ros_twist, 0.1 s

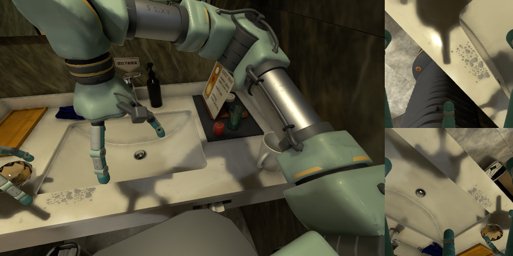R 384 3 230, 0 0 -100, 0 100 0, 142, tips 0 -82 147, 71 41 147, -71 41 147. L 477 294 115, 0 0 -100, 94 -34 0, 142, tips 0 82 147, 71 -41 147, -71 -41 147. Base. Head -24 42. Camera 101 -32 494, 68 -30 -67, -41 -91 0

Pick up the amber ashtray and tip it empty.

right_twist: {linear: {x: 0.003, y: 0.002, z: -0.001}, angular: {x: 0.00, y: 0.00, z: 0.00}}
right_gripper: {position: 0.142}
right_thumb: {thumb_x: 0.000, thumb_y: 0.000, thumb_z: 0.000}
right_index: {index_x: 0.000, index_y: 0.000, index_z: 0.000}
right_middle: {middle_x: 0.000, middle_y: 0.000, middle_z: 0.000}
left_twist: {linear: {x: 0.000, y: 0.000, z: 0.000}, angular: {x: 0.00, y: 0.00, z: 0.00}}
left_gripper: {position: 0.142}
left_thumb: {thumb_x: 0.000, thumb_y: 0.000, thumb_z: 0.000}
left_index: {index_x: 0.000, index_y: 0.000, index_z: 0.000}
left_middle: {middle_x: 0.000, middle_y: 0.000, middle_z: 0.000}
cmd_vel: {linear: {x: 0.141, y: 0.229}, angular: {z: -0.17}}
head: {pan: 0.00, tilt: 0.00}
